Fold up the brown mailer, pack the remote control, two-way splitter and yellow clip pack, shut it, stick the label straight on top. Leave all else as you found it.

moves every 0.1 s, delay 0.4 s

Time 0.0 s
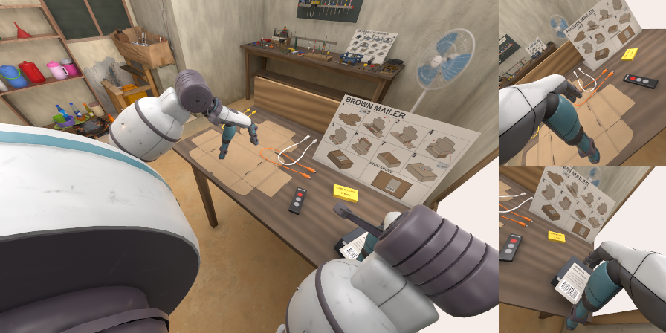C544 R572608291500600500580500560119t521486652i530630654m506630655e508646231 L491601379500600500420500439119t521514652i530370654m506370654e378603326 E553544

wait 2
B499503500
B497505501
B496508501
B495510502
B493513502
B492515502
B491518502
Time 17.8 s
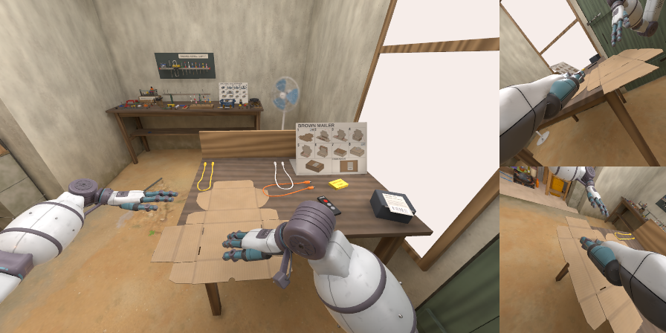C532 R508628321505600496424507564035t573628592i538677620m506690626e599643262 L395644387542590512414544476035t572372592i537323619m506310626e364606269 E500531

L500501500
hold
hold
hold
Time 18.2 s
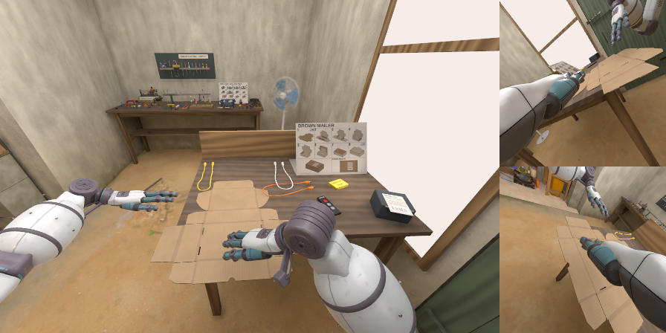C532 R508628321505600496424507564035t573628592i538677620m506690626e599643262 L395644387542590512413543475035t572372592i537323619m506310626e364606269 E500531

Rt509494503i499495506m500498503
Rt526468520i496486515m500487512
Rt521432543i494468527m500467523
Rt485402556i494466524m499453522
Rt430392542i496469518m499464514
Rt429423518i498484508m500479506
Rt459461501i499491504m500487502
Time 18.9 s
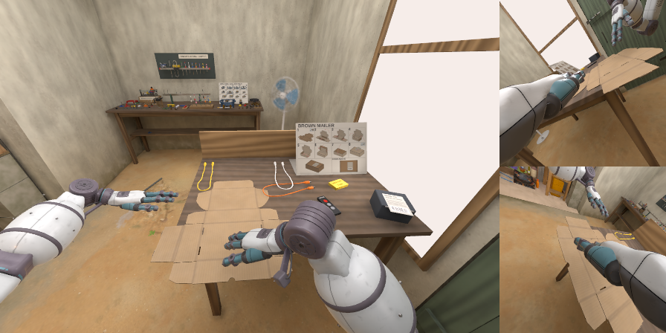C532 R508628321505600496424507564057t598582623i533654641m506665645e599643262 L395644387542590512413543475035t572372592i537323619m506310626e364606269 E500531

Rt485485496
R499501500t493495498 L500502501
R497508499m500499500 L500510504
R496516498500501500500 L501520509
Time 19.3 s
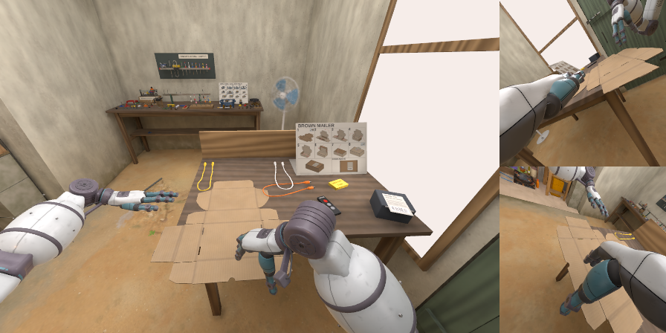C532 R508628321505600496424507564119t528490653i530631653m506633654e599643262 L395644387542590512413543475035t572372592i537323619m506310626e364606269 E500531

R495520498 L501527512500501499500
R494520498 L502528513
R494519498500501500500 L502527512
R495519497 L501524511
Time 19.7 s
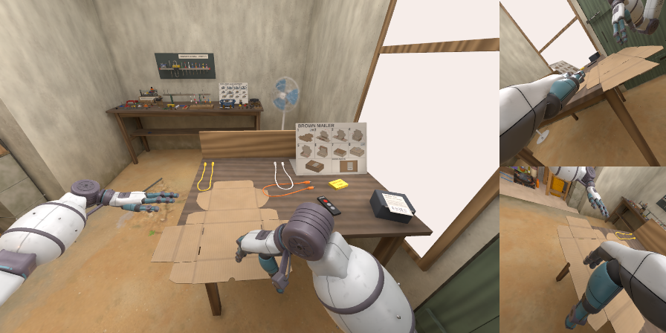C532 R507632321505600496424507565119t522487652i530630654m506630654e599645260 L395649389542590512413544475035t572372592i537323619m506310626e366607271 E500531

R497515498 L500515507500500501500
R499510500
R500508500 L500500500
R500508500
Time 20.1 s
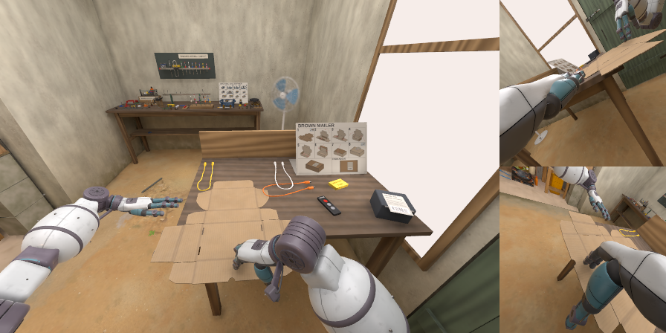C532 R504640320506600495425507565119t522486652i530630654m506630654e599647254 L396661394543589512414545476035t572372592i537323619m506310626e375608280 E500531

R500509500
R500509500
R500508500
R500508500
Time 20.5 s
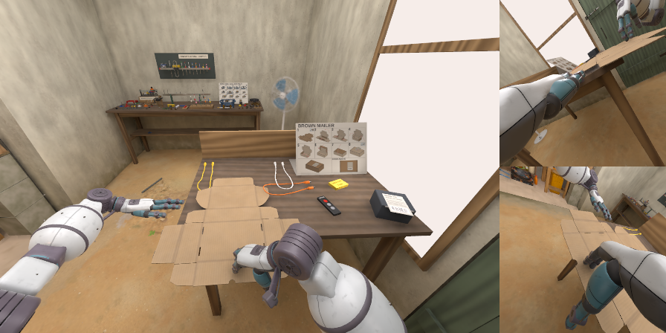C532 R504644320505600496425507565119t522486652i530630654m506630654e600648252 L396662394543590512414544476035t572372592i537323619m506310626e375608281 E500531

R500508500
R500508500
R500505500
hold
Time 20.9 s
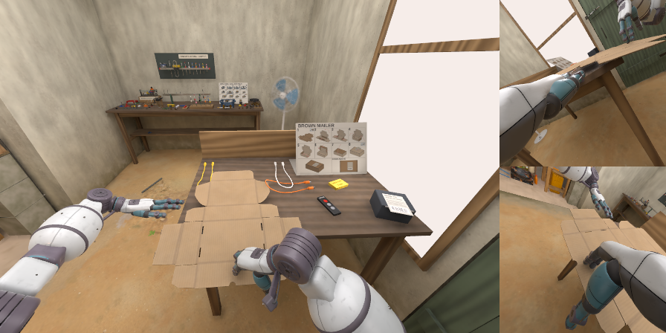C532 R504648320505600495425507565119t522486652i530630654m506630654e601648250 L396662394543590512414544476035t572372592i537323619m506310626e375608281 E500531

hold
Rm501500501
hold
hold
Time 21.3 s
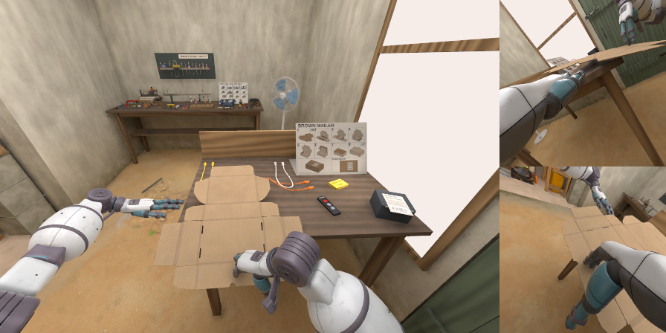C532 R504650320505600496425507565119t522486652i530630654m506630654e601648248 L396662394543590512414544476035t572372592i537323619m506310626e375608281 E500531

L500499500
hold
Rm499500500
Rm499500499
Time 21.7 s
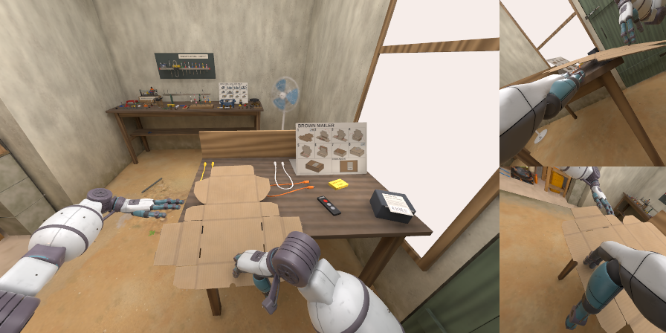C532 R504650320505600496425507565119t522486652i530630654m506630655e601648248 L396662394543590512414544476035t572372592i537323619m506310626e375608281 E500531

hold
hold
hold
hold
hold
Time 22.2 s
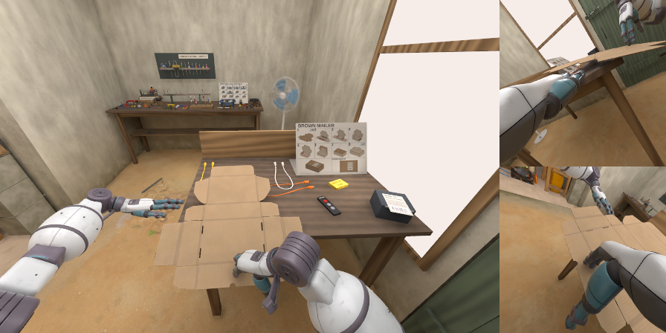C532 R504650320505600495425507565119t522486652i530630654m506630655e601648248 L396662394543590512414544476035t572372592i537323619m506310626e375608281 E500531

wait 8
Rm500500501
hold
hold
Rm500501500
hold
hold
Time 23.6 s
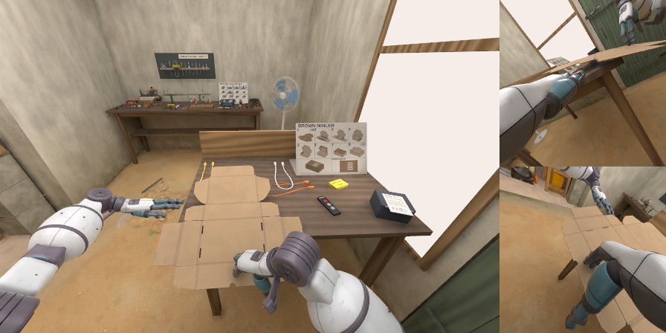C532 R504650320505600495425507565119t522486652i530630654m506630655e601648248 L396662394543590512414544476035t572372592i537323619m506310626e375608281 E500531

L513500501500502500500
L526500503500504500500e506502504
Rm500500499 L531500504500504500500e507502505
L530499504500504500500
L530500503500504500500
L530501502500504500500
